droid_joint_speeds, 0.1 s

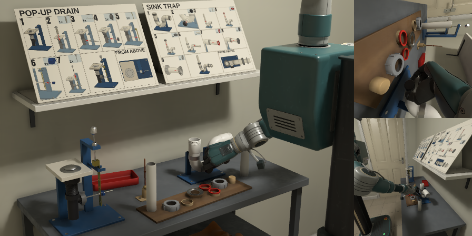R joints 54 54 -94 88 11 -1 -6, 586 -178 52, 73 -7 -68, 8 100 -2, 22, tips 15 20 124, 15 70 125, 7 43 66, -10 42 58, -22 41 53. Torso joints 770. Base. Camera -657 998 757, 74 -61 -29, -64 -77 0

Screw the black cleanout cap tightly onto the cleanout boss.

[-0.04, 0.01, 0.06, 0.01, -0.04, -0.04, -0.04, 0.78, 0.000, 0.000, 0.000, 0.000, 0.000, 0.000, 0.000, 0.007, 0.027, 0.001, -0.030, 0.019, 0.001, -0.010, 0.004, 0.000, 0.000, 0.000, 0.00]
